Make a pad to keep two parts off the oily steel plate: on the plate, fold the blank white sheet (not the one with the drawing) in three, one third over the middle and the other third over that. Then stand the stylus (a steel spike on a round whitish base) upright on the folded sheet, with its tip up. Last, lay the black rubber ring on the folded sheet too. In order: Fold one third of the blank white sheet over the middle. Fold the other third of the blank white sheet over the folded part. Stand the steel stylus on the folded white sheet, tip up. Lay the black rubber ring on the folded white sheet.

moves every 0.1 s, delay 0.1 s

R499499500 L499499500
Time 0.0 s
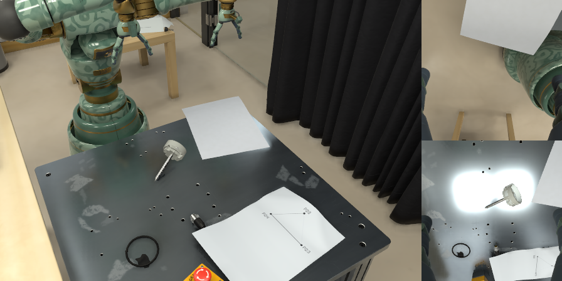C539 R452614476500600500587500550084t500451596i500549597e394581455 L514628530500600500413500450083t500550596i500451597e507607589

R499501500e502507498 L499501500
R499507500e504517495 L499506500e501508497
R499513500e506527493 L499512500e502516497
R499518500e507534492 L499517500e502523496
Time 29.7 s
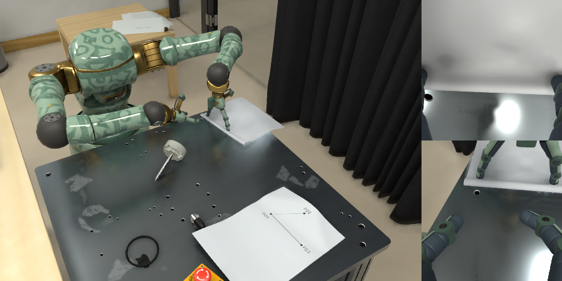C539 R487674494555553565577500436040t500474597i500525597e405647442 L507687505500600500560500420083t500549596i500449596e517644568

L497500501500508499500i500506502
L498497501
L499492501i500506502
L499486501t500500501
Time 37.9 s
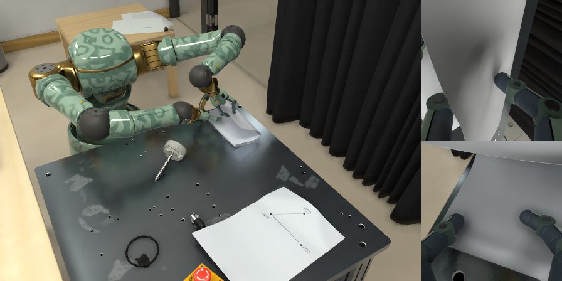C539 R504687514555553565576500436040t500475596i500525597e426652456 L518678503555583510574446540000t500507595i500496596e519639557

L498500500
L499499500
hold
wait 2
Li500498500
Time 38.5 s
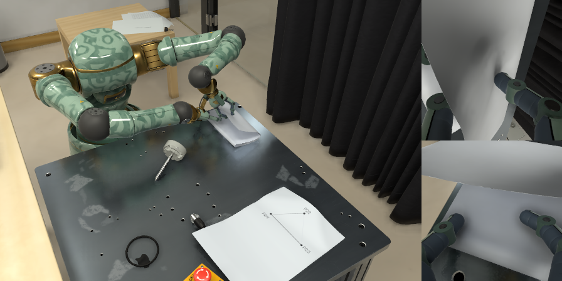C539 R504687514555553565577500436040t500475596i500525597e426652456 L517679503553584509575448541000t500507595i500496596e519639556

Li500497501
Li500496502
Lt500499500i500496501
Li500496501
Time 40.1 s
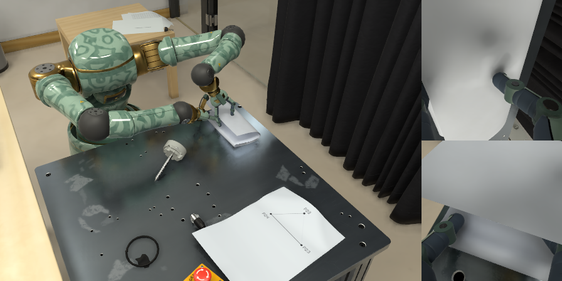C539 R504687514555553565576500436040t500475597i500525597e426652455 L517679503547588506578455544043t500506595i500452597e519640559

R496495498t500498500i500500501 L500499501491501516500
R493490495i500499500 L500499501492500514500
R488489487t500501499i500498500 L499499501495500509500
R482491480t500508499i500489498 L499499500498500505500
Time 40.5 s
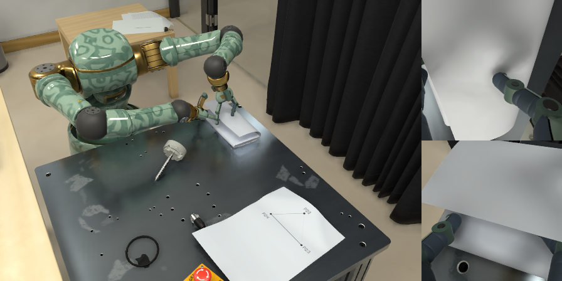C539 R502685512555553565577500436042t500473597i500525597e425650454 L517679503527596494586479547046t500506595i500449596e518643566

R481491479t500502500i500501500 L499500500499500503500
R483490482i500502500 L499501501499500502500
R488490489 L499504501498500502500
R494491495 L500508501498500504500
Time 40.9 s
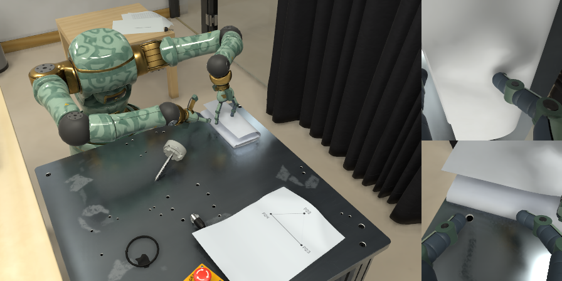C539 R495681503555553565577499436037t500475597i500523597e416649448 L517679503522597492587484547046t500506595i500449596e517644568

R499494501 L500511501497500506500
R504497506i500501500 L500512500496500506500
R509499513e514498509 L499511501497500506500
R514501518e519498513 L499510501497500505500
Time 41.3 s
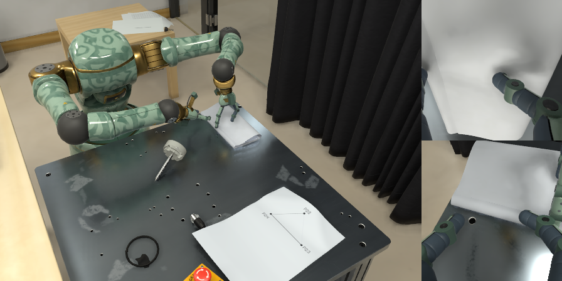C539 R496679504555553565577500436039t500475597i500525597e416648448 L517685503514598487587494548046t500506595i500449596e516646571

R515504520e521502515 L500507501498500504500
R514507518e517506513 L499503500499500502500
R510511513e514509511 L499501500
R506514508e508511507
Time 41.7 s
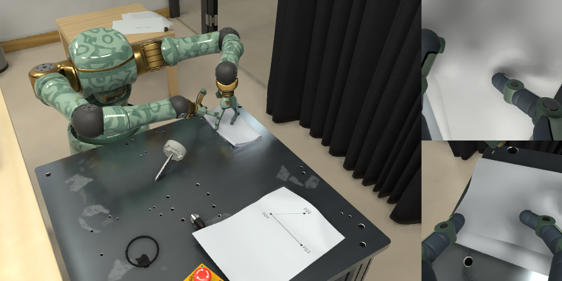C539 R502682512555553565577500436039t500475597i500525597e424648453 L517687503509598485588500548046t500505595i500448596e516648573

R502513505e505511504
R500510503e502510502
R500507501e502508502
R499504500e501505501 L498500500
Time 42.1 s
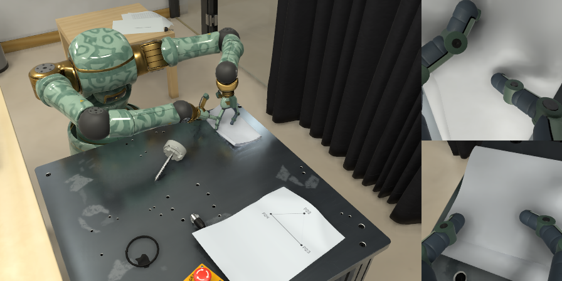C539 R504687514555553565577500436039t500475597i500525597e426651456 L517687503509598485588500548046t500505594i500448596e516648573

L498498500
L499494500
L499488500
L499483500
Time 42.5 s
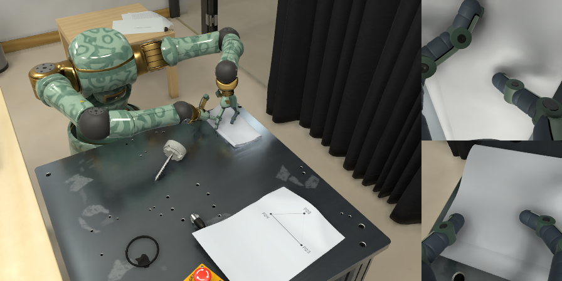C539 R504687514555553565577500436040t500475597i500525597e426652456 L517686503509598485588500548046t500506595i500449596e516648572

L499481500
L499482501500500500500
L499486501
L499490500
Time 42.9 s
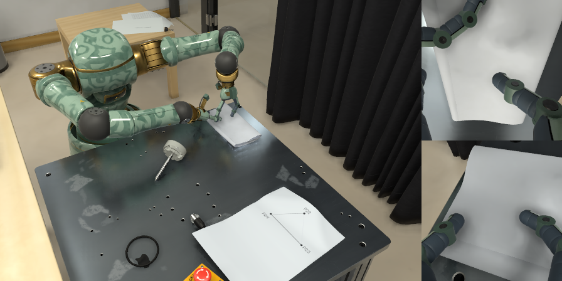C539 R504687514555553565577500436040t500475597i500525597e426652456 L517678503509598485588500548046t500506595i500449596e516646572

hold
hold
hold
L500499501500495501500t500526503i500511501
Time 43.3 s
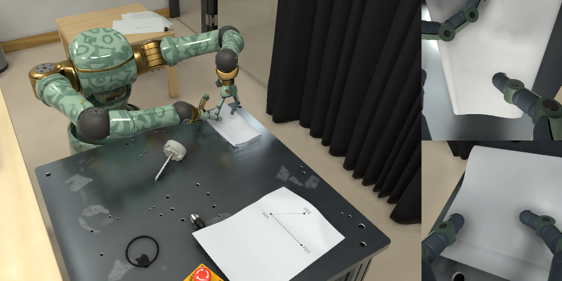C539 R504687514555553565577500436040t500475597i500525597e426652456 L517677503509598485588500548046t500506595i500449596e516645571

L500499501500489501500t500540502i500502501
L501499502501480502500t500537500
L503498502501472503500t500521498
L504498502501468504500t500510498
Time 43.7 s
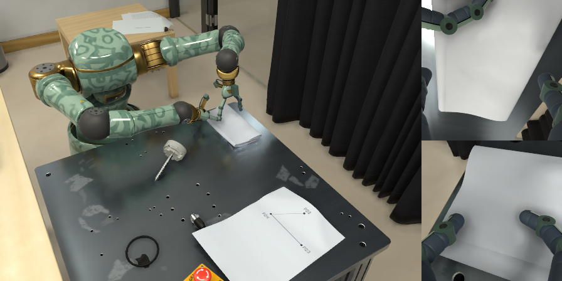C539 R504687514555553565577500436040t500475597i500525597e426652456 L518677503509599488574501567081t500543598i500451597e516645571

Rt500500499 L504499502501465504500t500504499
Ri500501501 L503499503501464504500
L503499503501464504500
L504498502500464504500
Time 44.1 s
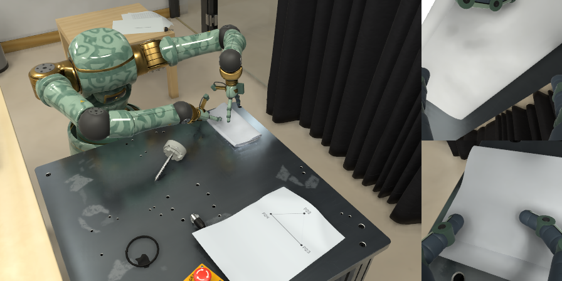C539 R504687514555553565577500436040t500474596i500525597e426652456 L520677504508600494530503595083t500549596i500451597e517644569

Rt500500501 L504498502500464504500
L504499503501465505500
L504500503501466504500
L503505502501471503500
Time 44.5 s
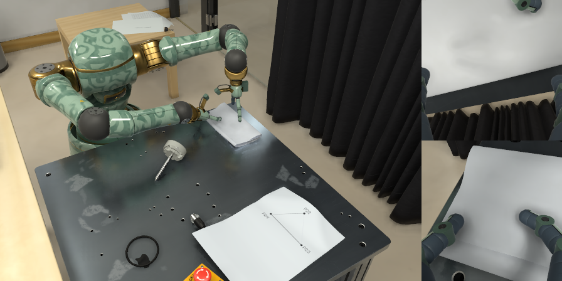C539 R504687514555553565577499436040t500475596i500525597e426652456 L522676505503600499476502597083t500549596i500451597e517643569

L502511502501478503500
Ri500502500 L501516501500487502500
L500519501500495500500
L499516501
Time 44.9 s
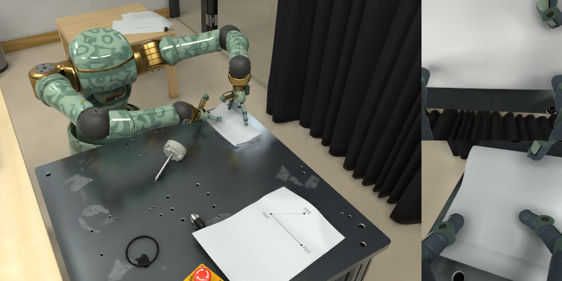C539 R504687514555553565577499436040t500475596i500525597e426652456 L523682506500600500450500587083t500549596i500451597e517644569

L499512500500500500500
Ri500502500 L499507500
L499503500
hold
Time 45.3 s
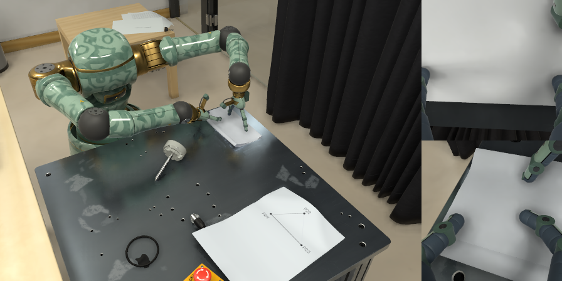C539 R504687514555553565577500436040t500475596i500525597e426652456 L523687506500600500450500586083t500550596i500451597e517645569

hold
L499497501
L499493501
Ri500502500 L498488505
L497486510
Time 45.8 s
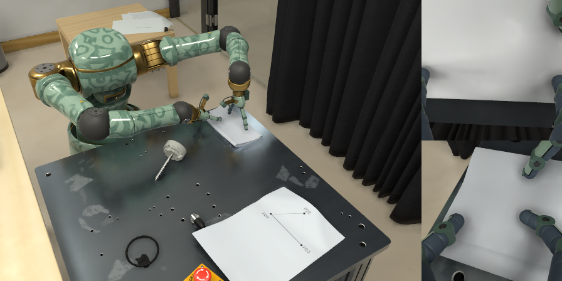C539 R504687514555553565577500436040t500475596i500525597e426652456 L523685506500600500450500586083t500550596i500450597e517645569

L495490515
L495497518
L496504516
Rt500499501 L497509511
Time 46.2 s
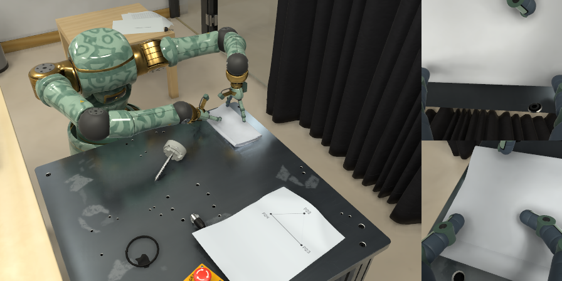C539 R504687514555553565577500436040t500475596i500525597e426652456 L522683513500600500450500586083t500550596i500450597e515648574

L498510506
L499509503
L499506501
L499503500
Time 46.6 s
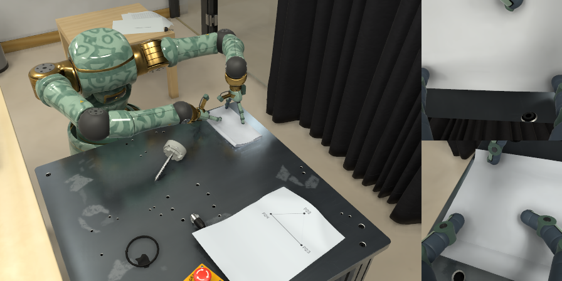C539 R504687514555553565577500436041t500475597i500526597e426652456 L521687515500600500450500586083t500549596i500450597e514651577

hold
Ri500500499 L499501500i500501500
Rt500499500 L499497500
L500491499
Ri500499500 L503486493
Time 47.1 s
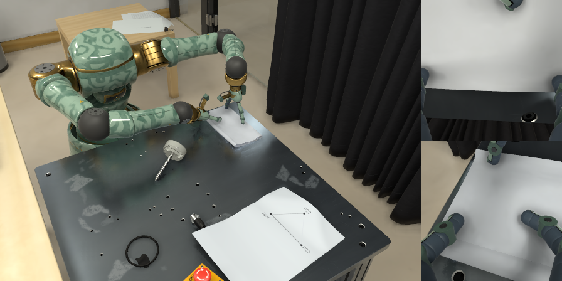C539 R504687514555553565577500436041t500474597i500526596e426652456 L521686515500600500450500586083t500550596i500450597e514651577

Ri500499501 L507484486
L512489477e510483476
L516496471e510484470
R499499501 L514503474e508488473
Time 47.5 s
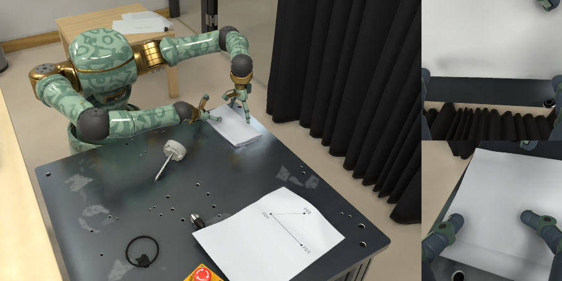C539 R504687514555553565577500436041t500474596i500526597e426652455 L526682507500600500450500586083t500549596i500451597e516646571

R498494500 L510508481e505492480
R494487496 L505511490e503498488
R489482490t500501500 L501511496
R481481480 L499508499
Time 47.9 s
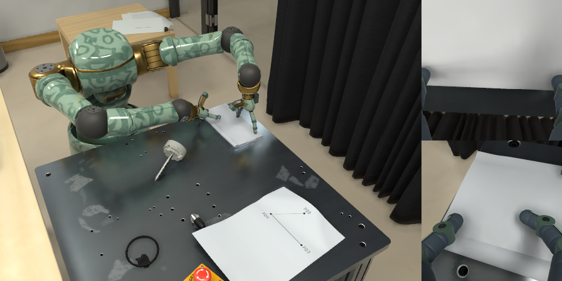C539 R502684512555553565577500436041t500474597i500525597e425650455 L530686500500600500450500586083t500549596i500451597e519643563

R474482472 L499504501
R471484468 L499502501
R472486469e467501482
R478490476e475501488 L499501501
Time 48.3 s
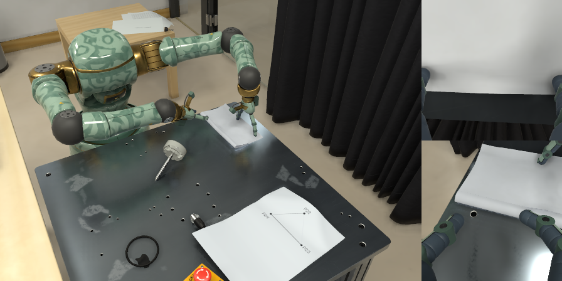C539 R492677500555553565577499436040t500475597i500525597e413647446 L530687500500600500450500586083t500550596i500451597e519643562

R486494485e484502493
R493497493
hold
Li500499500
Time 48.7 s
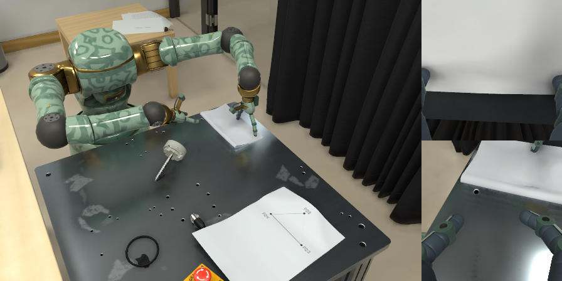C539 R487674494555553565577499436040t500475597i500525597e405647442 L530687500500600500450500586083t500550596i500451597e519643562

R499499501 Lt500499501
L498501501
L496501499
L492501496
L487501493
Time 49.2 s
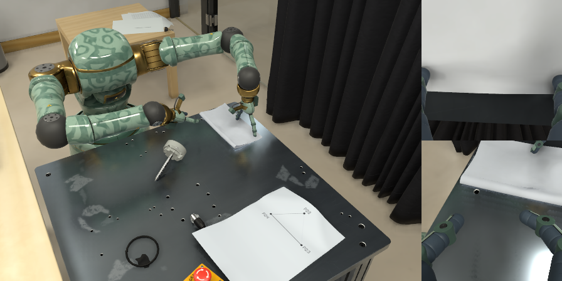C539 R487674494555553565577500436040t500475597i500525597e405647442 L529687499500600500450500586083t500550596i500451597e519643562

L482501490499501500500
L479501487
L478501486500501500500
L480501488t500498501
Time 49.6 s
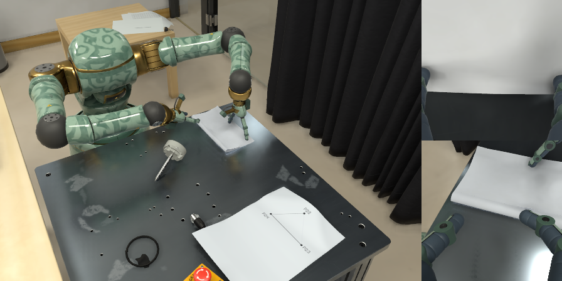C539 R487674494555553565577500436040t500475597i500525597e405647442 L522687494500600500451500587083t500551596i500451597e519641558

L483501491500501500500
L489501494t500498501
L494501497
L497499499t500497501
